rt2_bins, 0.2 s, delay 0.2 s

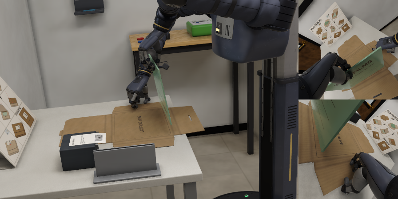R 371 -299 -2, 0 0 -100, 86 52 1, 27, tips 16 18 106, 16 77 107, 6 44 75, -10 40 67, -21 39 59. L 360 -100 226, -16 3 -99, -96 24 17, 0, tips 15 -38 124, 21 -54 125, 4 -54 125, -12 -53 121, -27 -52 109. Camera 812 1284 616, -27 -90 -34, -94 32 -9

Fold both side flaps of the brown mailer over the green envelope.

0 128 128 128 128 128 128 179 128 128 128 128 128 129 128 128 128 128 128 128 128 128 128 129 128 116 129 131 124 255 128 128 128 128 128 128 128 128 128 128 128 128 128 128 128
